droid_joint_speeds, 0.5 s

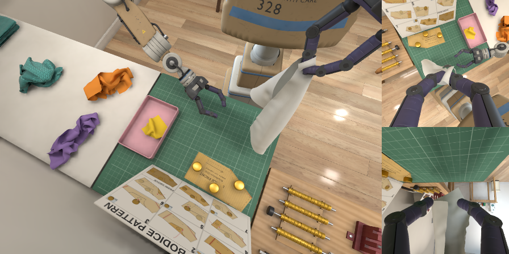R joints 79 66 -115 122 -5 0 -27, 372 -155 897, 34 79 -51, -92 40 -1, 39, tips 0 -28 146, 0 28 147. L joints 156 -2 -133 74 -17 63 -99, 421 -7 1244, 18 -37 -91, -57 -80 21, 0, tips 0 6 146, 0 -5 148. Torso joints 485. Base. Camera 674 -141 1522, -32 -15 -94, -24 97 -7

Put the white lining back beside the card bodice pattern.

[-0.64, -0.62, 0.11, 0.36, 1.09, -1.45, -0.49, 0.68, 0.000, 0.000, 0.000, 0.000, 0.000, 0.000, 0.00, 0.00, 0.00, 0.00, 0.00, 0.00, 0.00, 1.00, 0.000, 0.000, 0.000, 0.000, 0.000, 0.000, 0.000, 0.000, 0.000, 0.000]
